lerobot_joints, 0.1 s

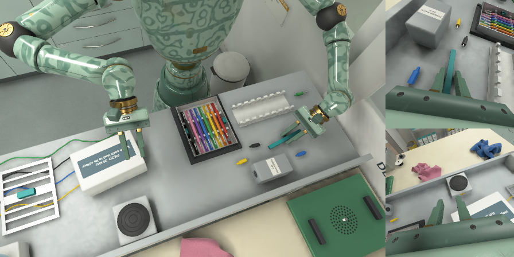R joints 61 74 -63 130 60 -83 -86, 496 -347 1078, 73 -12 -67, -16 -99 0, 30. L joints 67 38 -84 60 -73 64 -101, 560 181 897, 8 -70 -71, -99 -12 0, 23. Torso joints 389. Base. Camera 769 -328 1760, -38 21 -90, 37 93 6
{"right_j1.pos": 61.0, "right_j2.pos": 74.5, "right_j3.pos": -63.2, "right_j4.pos": 129.7, "right_j5.pos": 59.6, "right_j6.pos": -83.4, "right_j7.pos": -85.9, "right_grip.pos": 27, "left_j1.pos": 67.2, "left_j2.pos": 37.8, "left_j3.pos": -83.8, "left_j4.pos": 60.2, "left_j5.pos": -72.6, "left_j6.pos": 63.8, "left_j7.pos": -101.0, "left_grip.pos": 21, "t1.pos": 388.7, "forward.pos": 0.0, "left.pos": 0.0, "turn_left.pos": 0.0}

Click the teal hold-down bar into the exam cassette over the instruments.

{"right_j1.pos": 60.9, "right_j2.pos": 74.5, "right_j3.pos": -63.2, "right_j4.pos": 129.7, "right_j5.pos": 59.6, "right_j6.pos": -83.4, "right_j7.pos": -85.9, "right_grip.pos": 27, "left_j1.pos": 67.2, "left_j2.pos": 37.9, "left_j3.pos": -83.8, "left_j4.pos": 60.5, "left_j5.pos": -72.6, "left_j6.pos": 63.7, "left_j7.pos": -100.8, "left_grip.pos": 0, "t1.pos": 388.7, "forward.pos": 0.1, "left.pos": 0.1, "turn_left.pos": 0.0}
